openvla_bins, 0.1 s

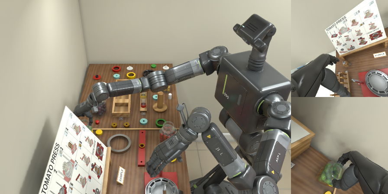R -319 136 1535, -1 78 63, -100 1 -2, 47, tips 15 12 124, 24 75 125, 6 74 125, -10 40 65, -21 39 59. L 68 236 1053, 0 78 63, 94 -22 27, 96, tips 15 12 123, 21 -106 124, 4 -106 125, -13 -107 122, -28 -104 102. Base. Camera 1191, 0 -78 -63

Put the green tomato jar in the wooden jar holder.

128 128 128 128 128 128 81 129 132 126 128 125 127 128 125 127 128 128 127 129 128 127 128 128 128 128 128 128 255 128 128 128 128 128 128 128 128 128 128 128 128 128 128 128 128 128 128
